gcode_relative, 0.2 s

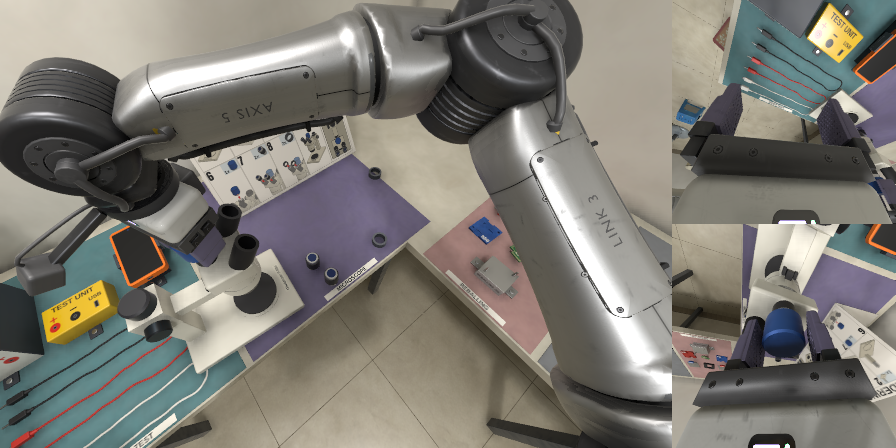R 445 75 274, 0 0 -100, 76 65 0, 52. L 460 459 254, 0 0 -100, 56 -83 0, 94. Base. Camera 222 -28 575, 48 -22 -85, -42 -91 0

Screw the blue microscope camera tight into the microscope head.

T1 G91 G1 X-0.1 Y-0.2 Z0.3 A-0.1 B-0.2 C16.9 S39.8
